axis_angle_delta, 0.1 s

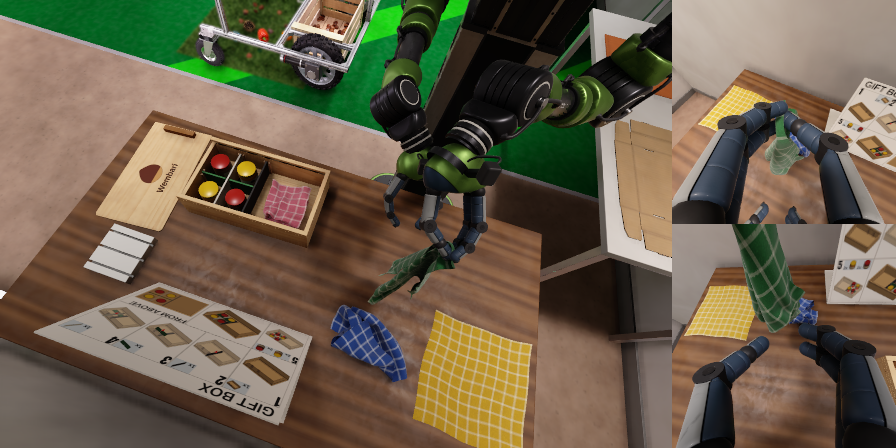R 458 -104 251, 77 16 -62, 19 -98 -3, 32, tips 0 -25 145, 12 24 146, -12 24 146. L 564 -55 396, 77 31 -56, 37 -93 0, 0, tips 0 3 146, 12 -4 146, -12 -6 147. Base. Camera 776 -191 813, -41 -8 -91, -34 94 7

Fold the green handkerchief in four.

right thumb: 0.0 0.0 0.0; index: 0.0 0.0 0.0; middle: 0.0 0.0 0.0
left thumb: 0.0 -2.0 -1.1; index: 0.0 1.5 -0.7; middle: 0.0 1.7 -0.8
base: 0.0 0.0 0.0
